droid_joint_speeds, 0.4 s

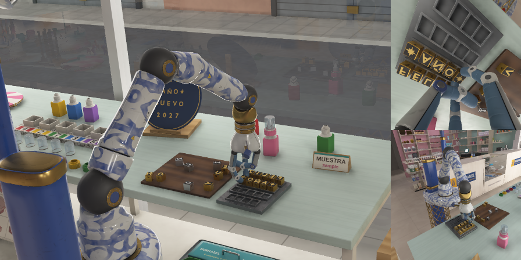R joints 18 36 -7 91 7 55 -113, 521 -195 41, -2 4 -100, 11 99 3, 28, tips 0 28 103, 18 8 147, -17 7 147. Torso joints 528. Base. Camera -1085 -830 938, 83 41 -39, 41 -91 -9

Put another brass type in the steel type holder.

[0.00, 0.00, 0.00, 0.00, 0.00, 0.00, 0.00, 0.80, 0.000, 0.000, 0.000, 0.063, 0.016, 0.018, -0.058, 0.012, 0.019, 0.000, 0.000, 0.000, 0.000]
